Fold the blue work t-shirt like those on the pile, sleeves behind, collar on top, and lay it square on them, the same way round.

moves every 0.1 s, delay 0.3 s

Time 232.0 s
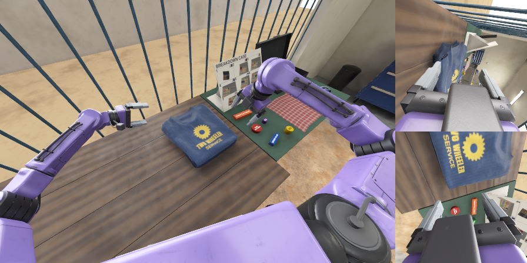C552 R548604354485596521444474579094e619574292 L435620371575539554532408523093e382595260 E485552

L499478459492500511500
L501478458492500511500
L504478457492500511500
L507478458493501510500e491480480
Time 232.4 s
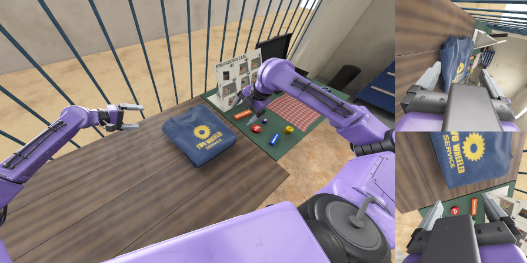C552 R548604354485596521444474579094e619574292 L433614359569553549543415531093e375587251 E485552

L508479462493501509500e493486482
L508482467494501508500
L506486476495500506500
L505491483497500504500
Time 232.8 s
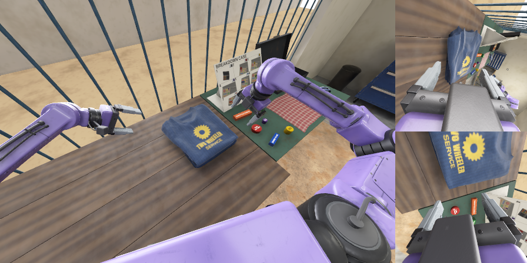C552 R548604354485597521444474579094e619574292 L435606344561565544553424538093e370577242 E485552

L503495491
L502498496499501501500
hold
hold
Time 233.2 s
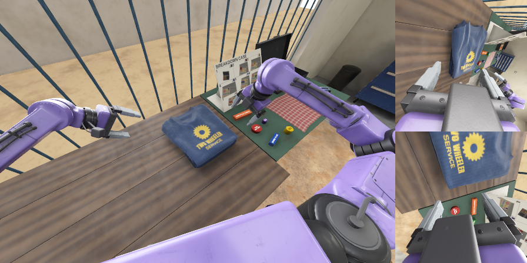C552 R548604354485596521444474579094e619574292 L436603337557571541557429541093e369575239 E485552

hold
hold
hold
hold
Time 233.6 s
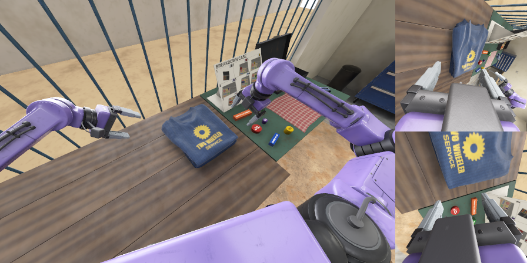C552 R548604354485596521444474579094e619574291 L437603337557571541558430541093e369575239 E485552

hold
hold
hold
hold
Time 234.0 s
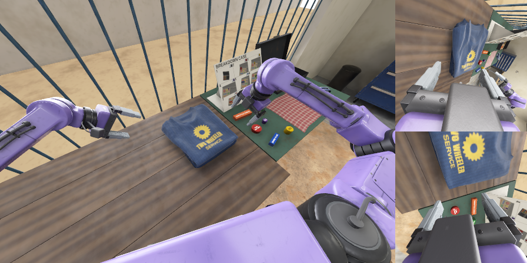C552 R548604354485596521444474579094e619574292 L437602337558571541558430541093e369575239 E485552

hold
hold
hold
hold
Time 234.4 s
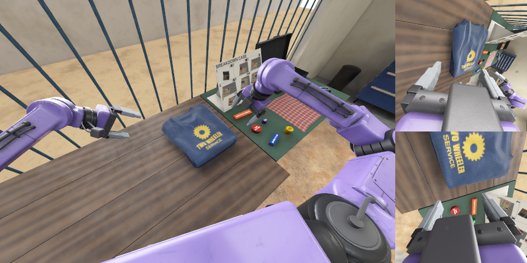C552 R548604354485596521444474579094e619574292 L437602337558571541558430541093e369575239 E485552

done
